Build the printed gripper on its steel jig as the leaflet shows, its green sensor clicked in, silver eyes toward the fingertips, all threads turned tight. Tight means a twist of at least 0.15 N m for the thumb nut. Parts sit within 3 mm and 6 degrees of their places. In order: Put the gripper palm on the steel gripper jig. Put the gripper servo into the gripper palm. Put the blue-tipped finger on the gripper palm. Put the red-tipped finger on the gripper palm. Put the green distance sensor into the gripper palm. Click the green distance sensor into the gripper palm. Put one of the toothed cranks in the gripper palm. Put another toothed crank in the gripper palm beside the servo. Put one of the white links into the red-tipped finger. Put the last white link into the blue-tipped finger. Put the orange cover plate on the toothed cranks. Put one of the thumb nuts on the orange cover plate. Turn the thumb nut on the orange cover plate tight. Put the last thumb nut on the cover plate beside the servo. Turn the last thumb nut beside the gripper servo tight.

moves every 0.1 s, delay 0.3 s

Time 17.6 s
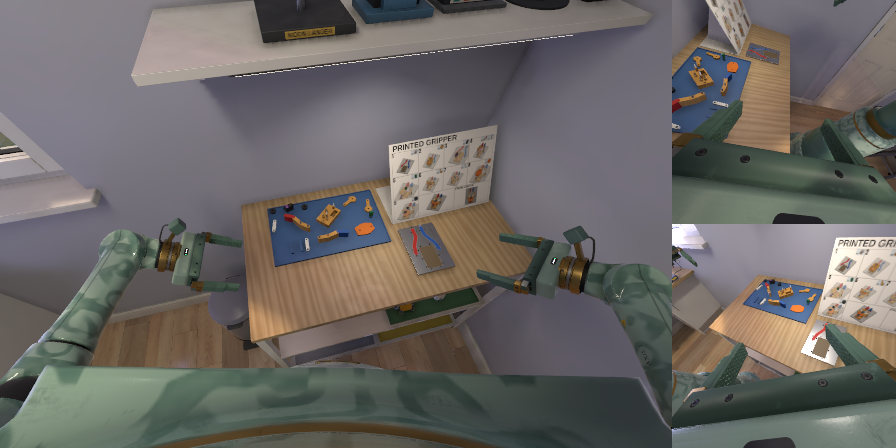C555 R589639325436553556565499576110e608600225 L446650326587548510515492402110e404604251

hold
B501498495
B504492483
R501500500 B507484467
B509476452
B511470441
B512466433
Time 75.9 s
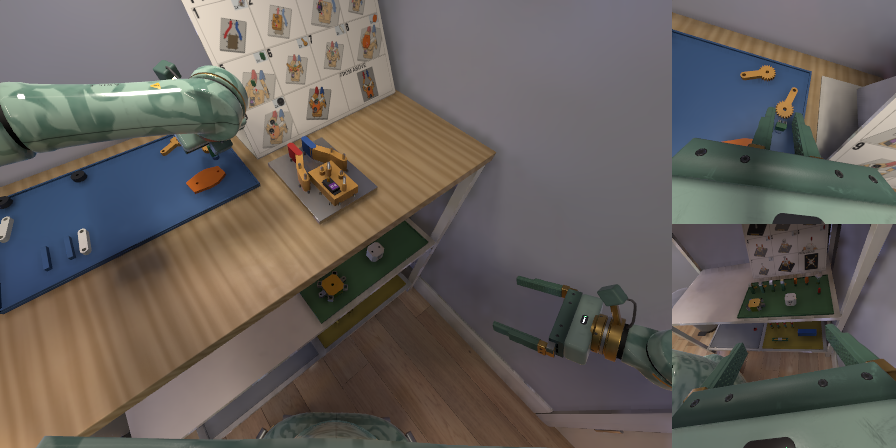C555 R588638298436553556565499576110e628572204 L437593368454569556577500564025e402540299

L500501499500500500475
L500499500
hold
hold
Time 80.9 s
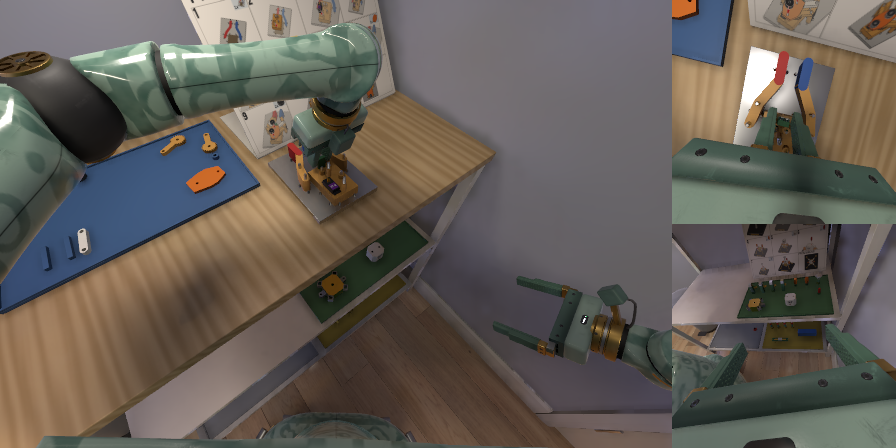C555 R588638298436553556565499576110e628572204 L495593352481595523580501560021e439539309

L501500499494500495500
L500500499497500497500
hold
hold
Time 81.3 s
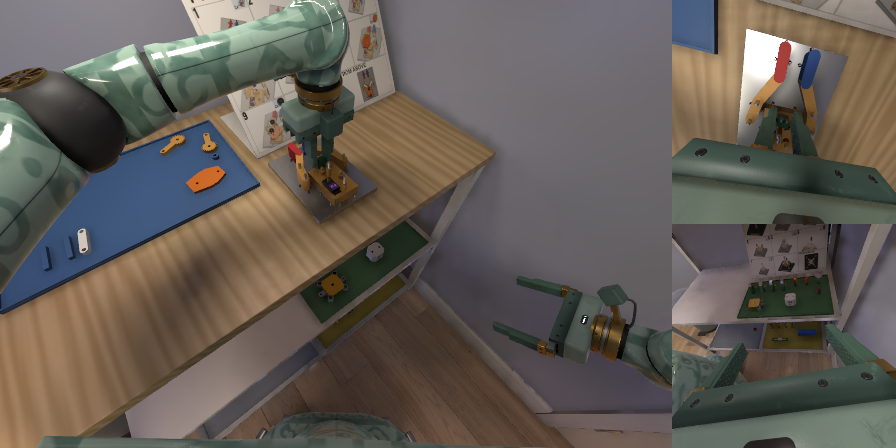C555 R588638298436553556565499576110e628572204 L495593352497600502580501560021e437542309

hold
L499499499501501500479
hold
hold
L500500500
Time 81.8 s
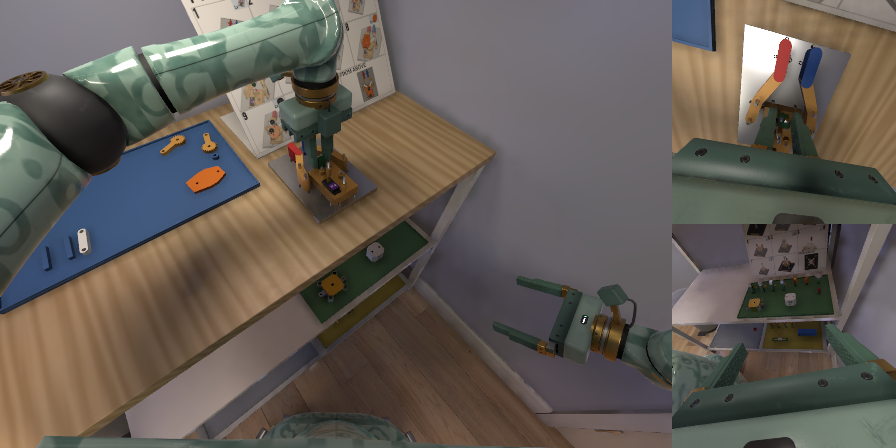C555 R588638298436553556565499576110e628572204 L495593352500600499580501560021e437542309

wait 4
L500502499
L500505499
L500507499
L500509500
L500510500
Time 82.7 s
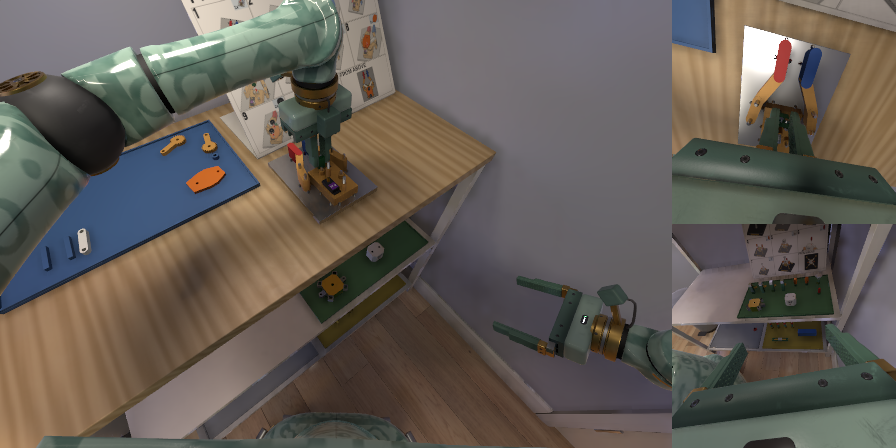C555 R588637298436553556565499576110e628572204 L495593352500600500581500559014e437542309

L500510500
hold
hold
L500507500
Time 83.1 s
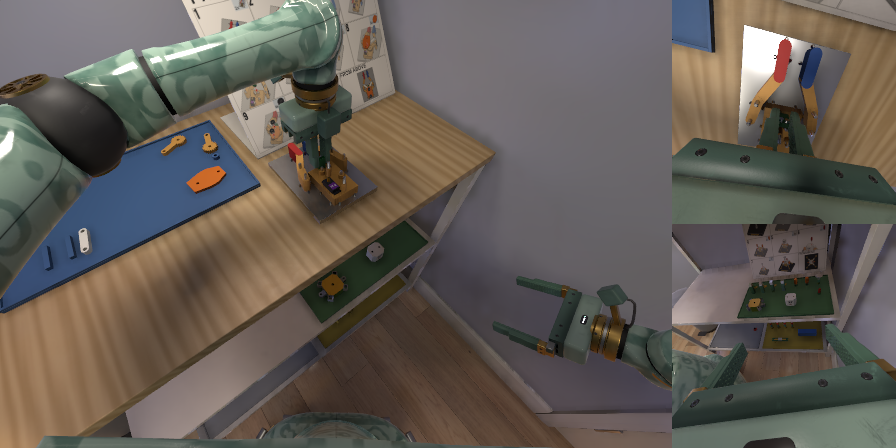C555 R588638298436553556565499576110e628572205 L495594352500600500581500559014e437543309

L500503500
L500501500
L500499500
L500498500
L500497499
L500497499
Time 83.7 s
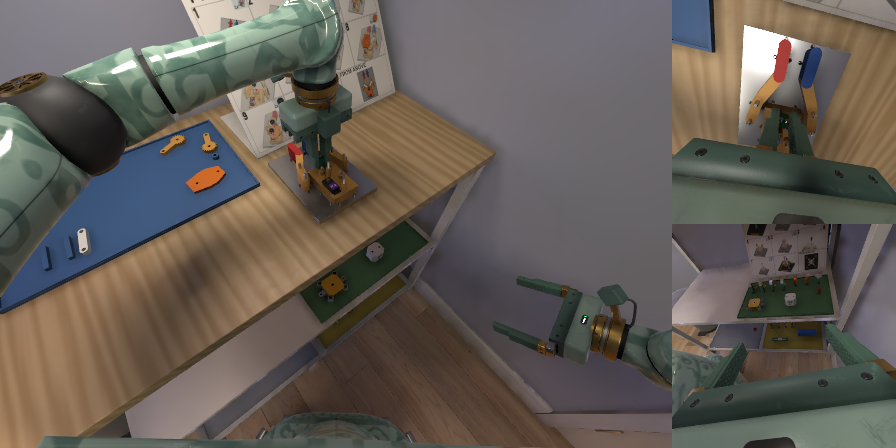C555 R588637298436553556565499576110e628572204 L495593352500600500581500559014e437543309

hold
hold
hold
L500501500
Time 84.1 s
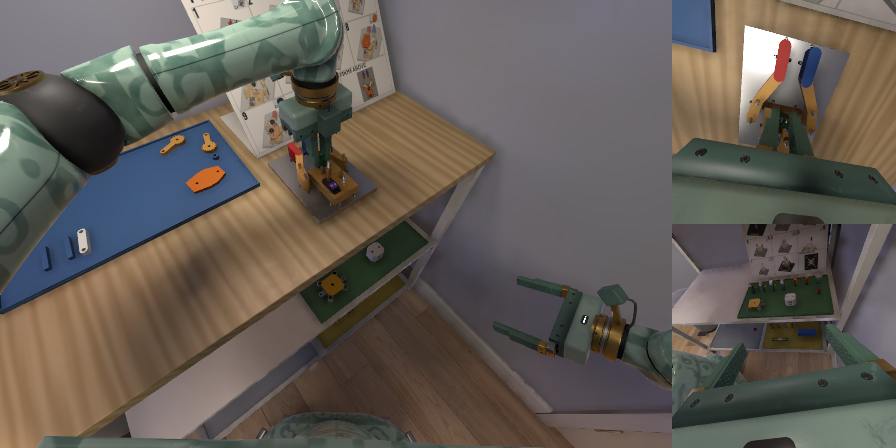C555 R588637298436553556565499576110e628572204 L495593352500600500581500559014e437542309

L500502500500500500510
L500501499500500500507
hold
L499500500
L499499500
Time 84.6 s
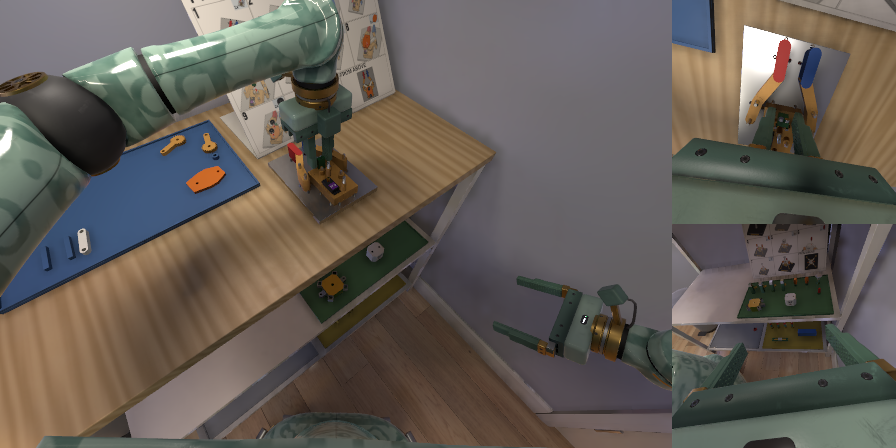C555 R588637298436553556565499576110e628572204 L495593352500600500581500559023e437542309

L500491500
L498482500501500500500
L488477501505501503500
L476477502509503507503
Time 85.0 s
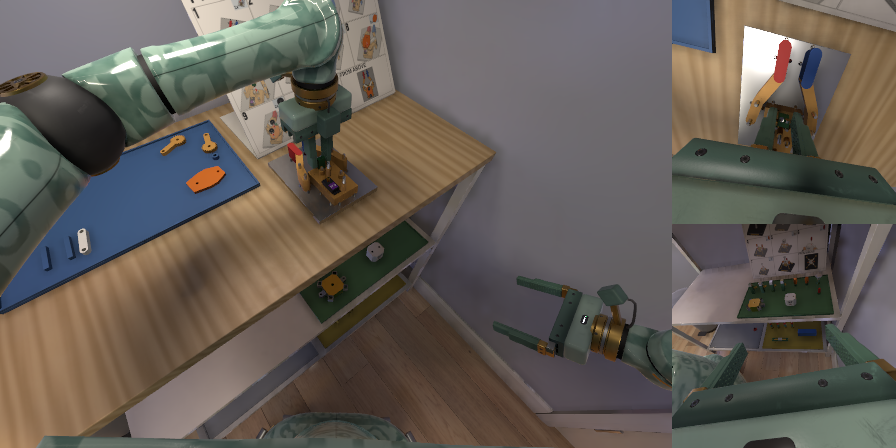C555 R588637298436553556565499576110e628572204 L495593352500600500581500559021e437542309

L463484506514504510500
L454493510517505512500
L449501514518506512500
L448505518518506512500
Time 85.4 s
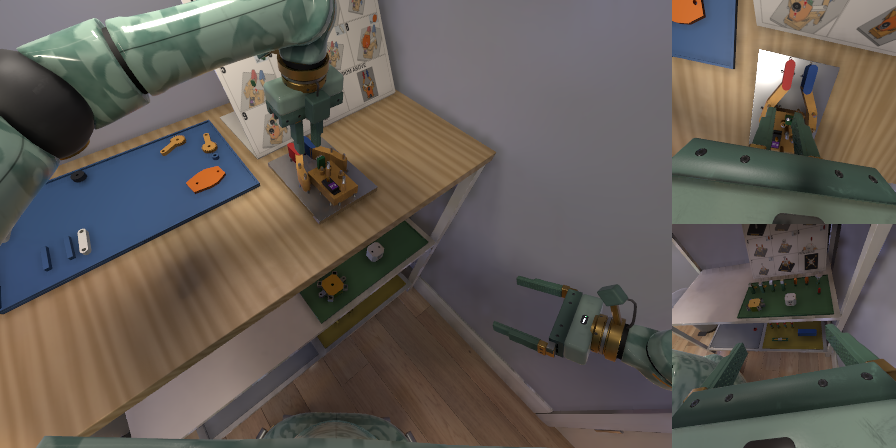C555 R588637298436553556565499576110e628572204 L488584353494599510583500556024e432537309

L448507523516505510500
L448508526515504509500
L449510528515504508500
L450510528514504508500
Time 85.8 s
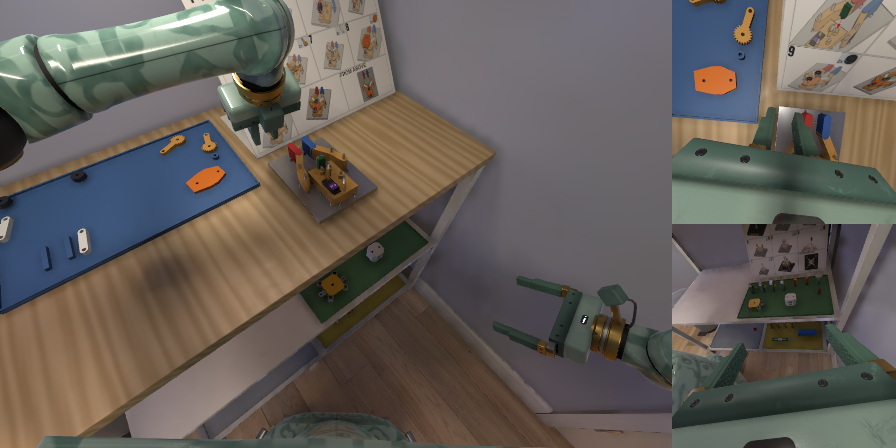C555 R588637298436553556565499576110e628572204 L467585360479591537587500549024e417538305

L453511528513504507500
L456512527512503506500
L463512523510503505500
L471511518508503504500
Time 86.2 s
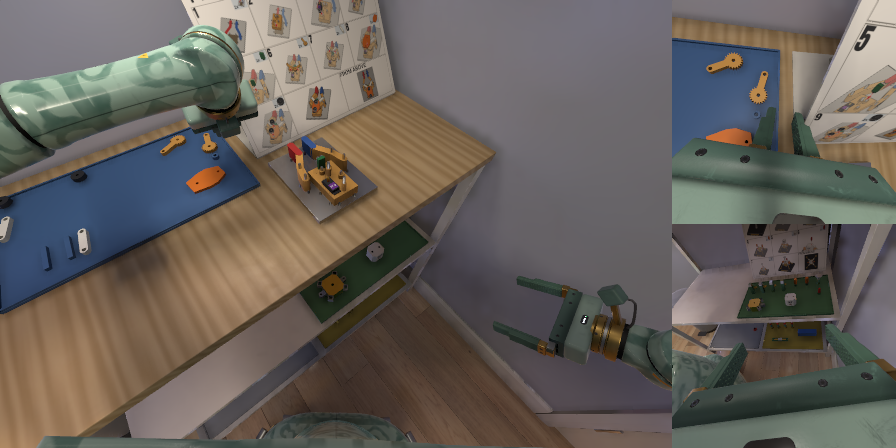C555 R588637298436553556565499576110e628572204 L446589372473579555590500544024e404545299

L481510512506502502500
L489510507504501501500
L496506503
hold
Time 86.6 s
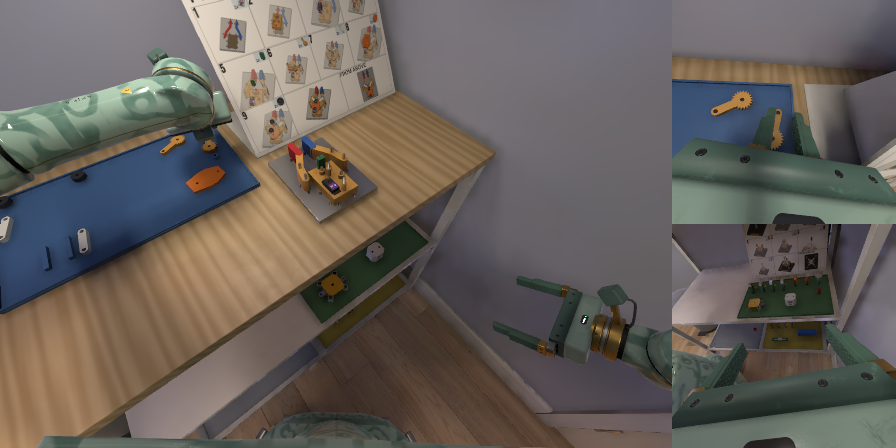C555 R588637298436553556565499576110e628572204 L431594381470569566591501541024e397550294

L500499500
hold
L500500500
L500505500
L500510499
L500511499
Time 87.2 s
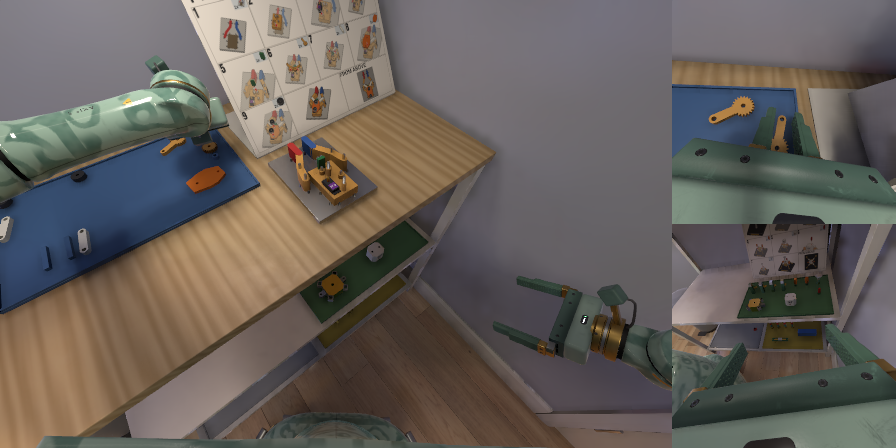C555 R588637298436553556565499576110e628572204 L430596383470567568592500540024e396551293

L500509500
hold
hold
L500499499
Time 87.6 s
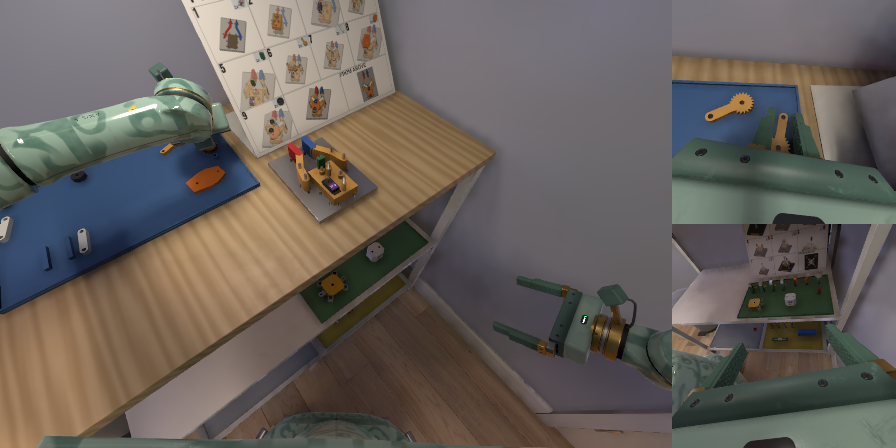C555 R588637298436553556565499576110e628572204 L430599383470567568592500540024e396553293

L500499499500500500476
hold
hold
hold
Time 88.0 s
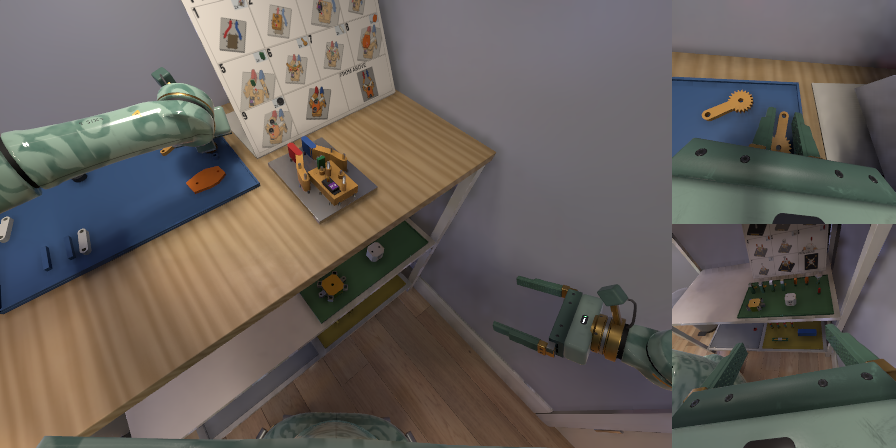C555 R588637298436553556565499576110e628572204 L430601383470567568592500540024e397553293

L501496499
L502489498500501500500
L507481493500503500500
L515477486500505500500
L524475479500507500500
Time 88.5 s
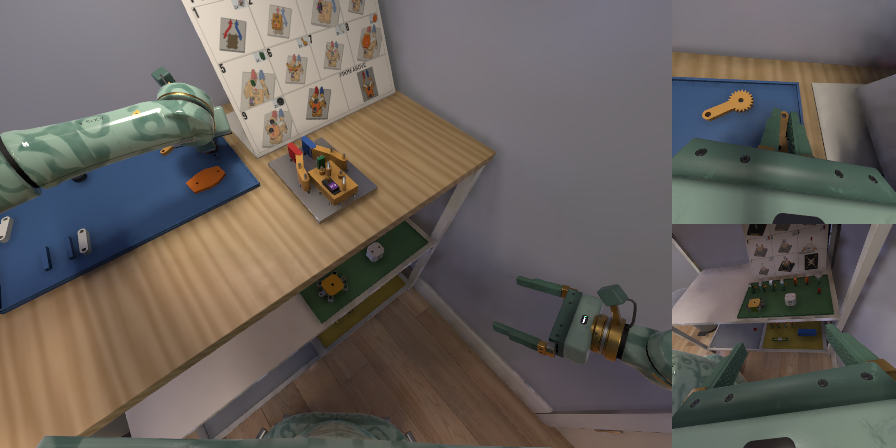C555 R588637298436553556565499576110e628572204 L430600382470567568592500540012e397553293

L534476474500509500500
L541479471500510500500
L545482471500511500500
L549486474499512500500
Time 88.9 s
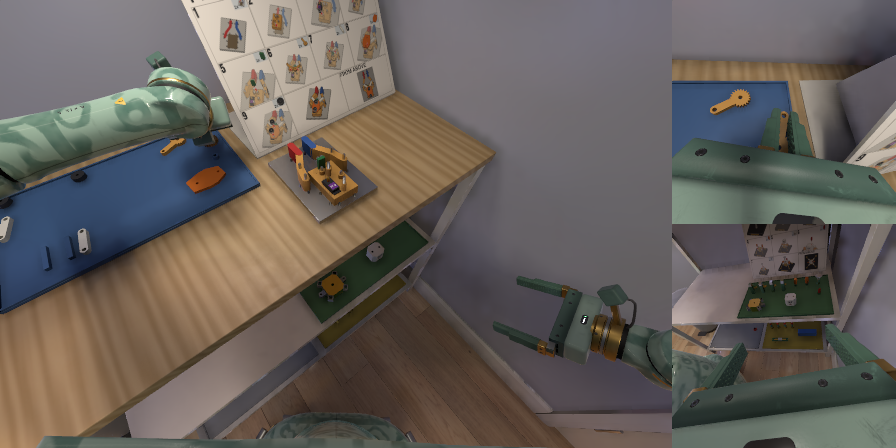C555 R588637298436553556565499576110e628572204 L436591377475567570594500533012e394550292

L553489477499512500500e518494514
L555491481500511500500
L556493484500510500500
L557495487500510500500
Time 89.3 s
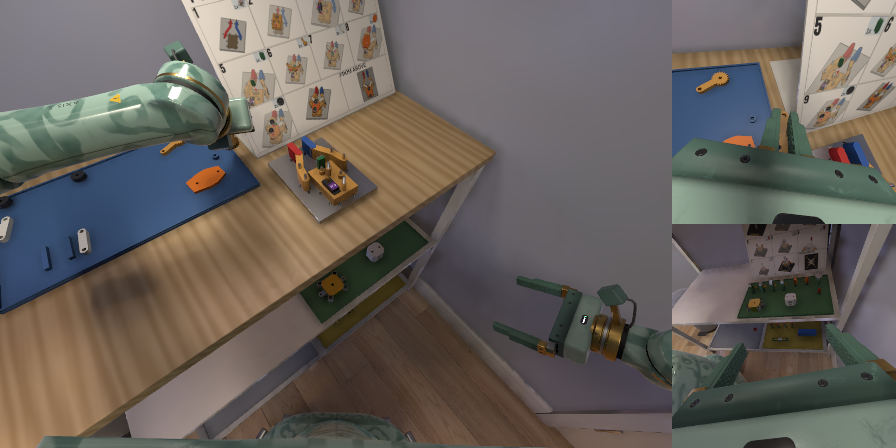C555 R588637298436553556565499576110e628572204 L457583364488567573599500516012e398547295

L558497489500510499500
L556500492500510499500
L552504494500509500500
L544507495500507500500
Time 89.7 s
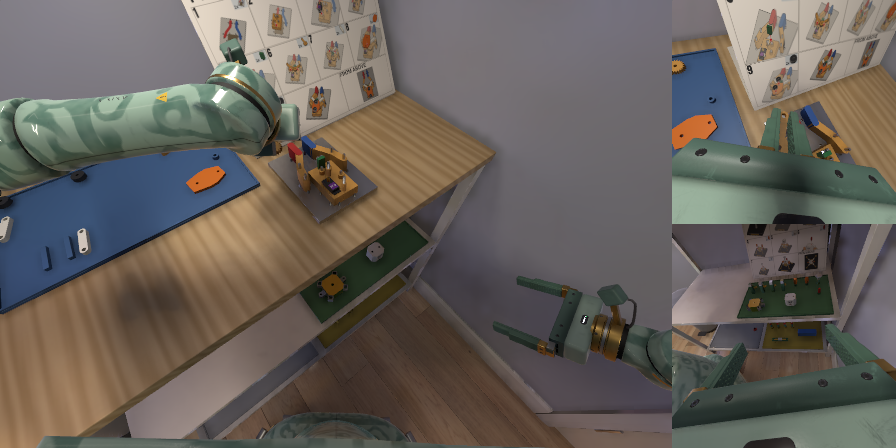C555 R588637298436553556565499576110e628572204 L478581358497567574600501503012e408547301

L535510496500506500500
L524511497500504499500
L514512498500503499500
L506509499
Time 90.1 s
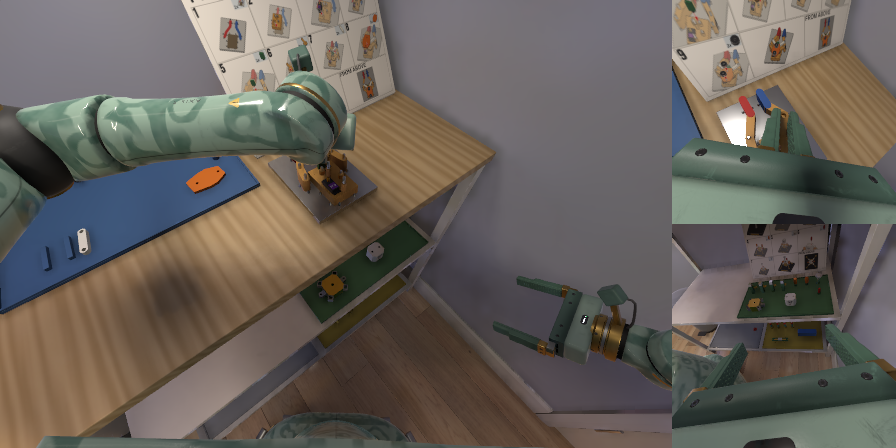C555 R588638298436553556565499576110e628572204 L499582355507567574600501491012e424548306

hold
L500500499
hold
hold
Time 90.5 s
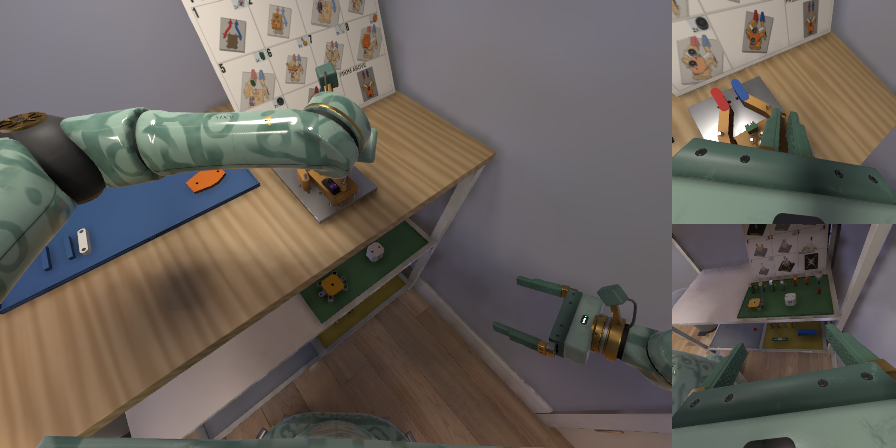C555 R588637298436553556565499576110e628572204 L507587355510567573599500486012e429551307

L500503500
L500506500
L500506499
L500505499
L500504500
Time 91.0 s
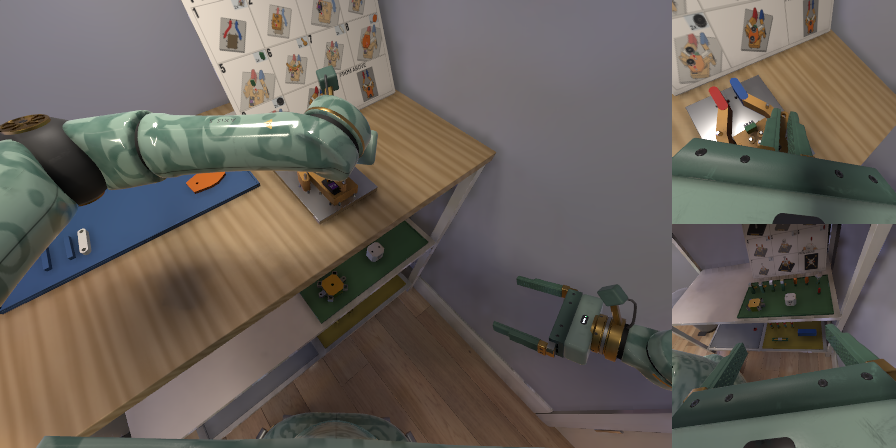C555 R588637298436553556565499576110e628572204 L507589355511567573599500486012e429552307

L500504500
L499505500
L499506499
hold
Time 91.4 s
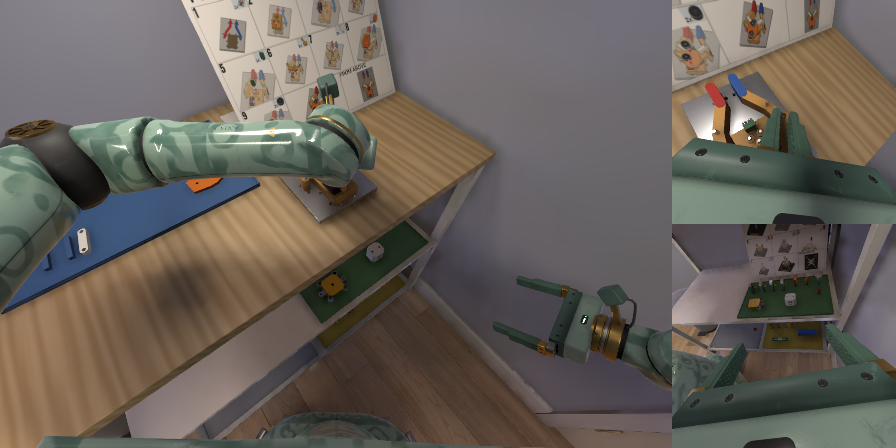C555 R588637298436553556565499576110e628572204 L507590355511567573599500486012e429553307

hold
L500501500500501501500
hold
L500501500500500500500
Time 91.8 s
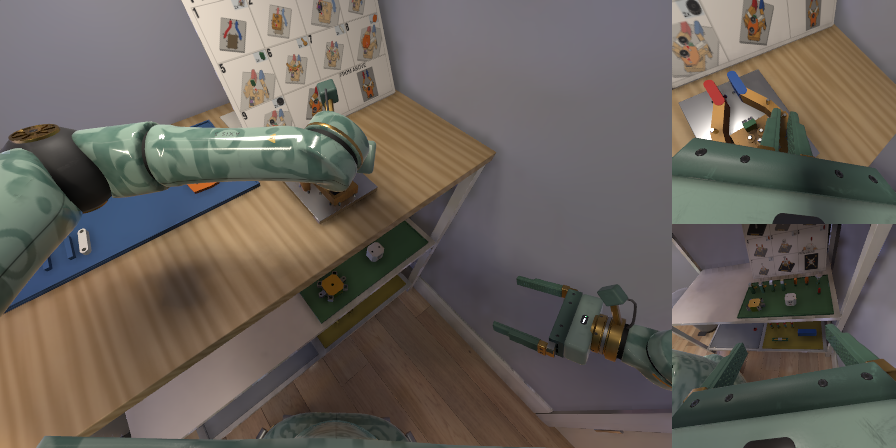C555 R588637298436553556565499576110e628572204 L507592355511567574599500486012e429554306

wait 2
L500501500500500500510
L500500500500500500507
L500499500
L500497499
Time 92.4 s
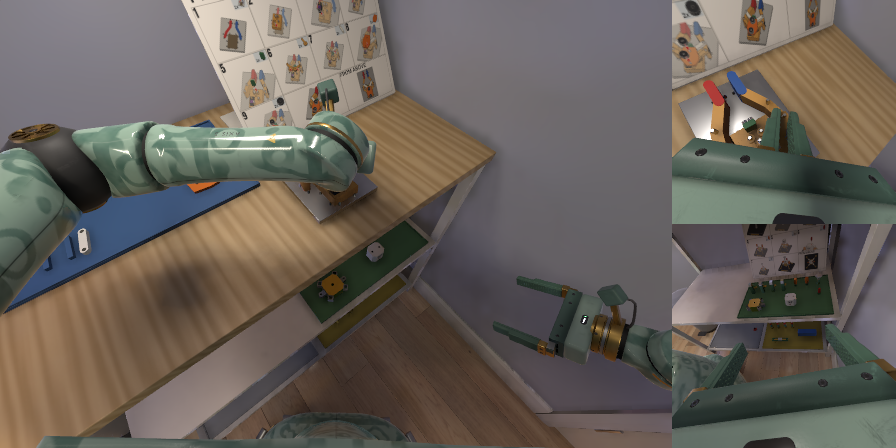C555 R588637298436553556565499576110e628572204 L507592355511567574599500485012e429554306

L499490499500499500500
L497483499500497500500
L490478497498492500500
L481478494495485500504
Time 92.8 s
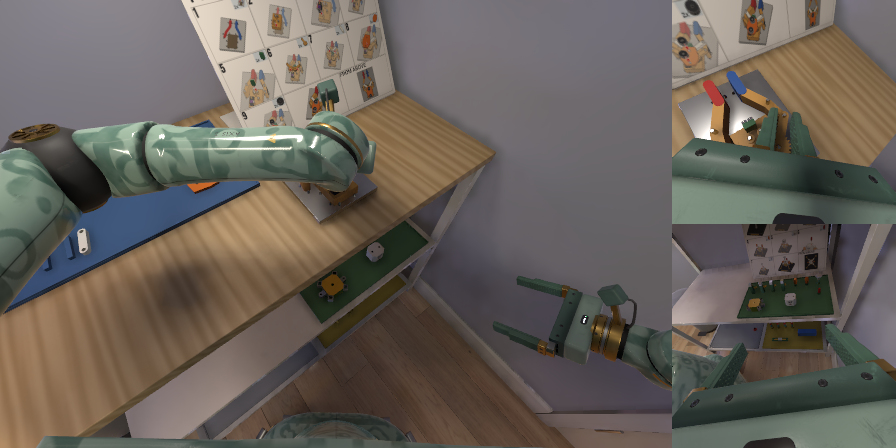C555 R588637298436553556565499576110e628572204 L507592355511567573599500485019e429554306

L472481491493478500500e503477504
L466485489492473500500
L462489490491469499500
L461493491491468498500
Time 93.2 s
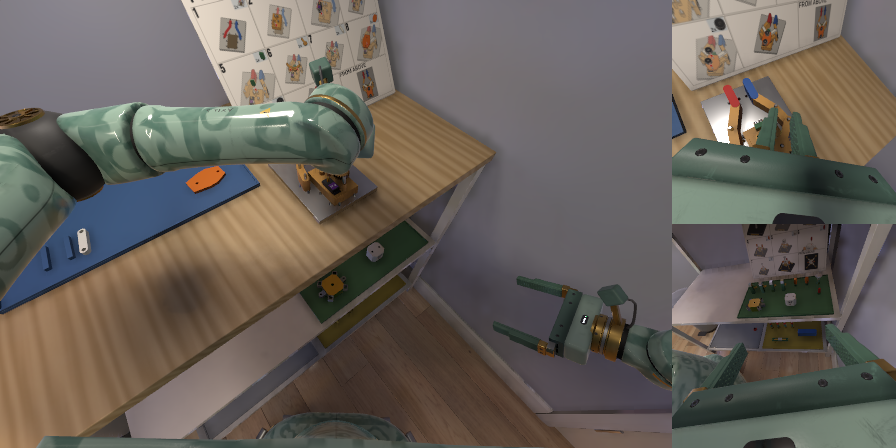C555 R588637298436553556565499576110e628572204 L503584354502569572600500497023e429549307

L461495492491468497500
L461497492491468496500
L462499494492468495500
L462500496493469494500
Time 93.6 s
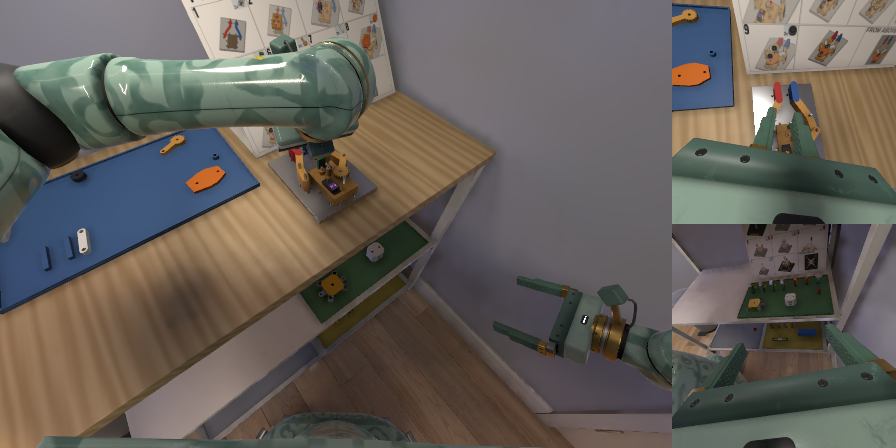C555 R588637298436553556565499576110e628572204 L488579350476577559593500538023e429538308

L463501498494469493500
L463501500494469492500
L464502502495469492500
L465503504496470492500
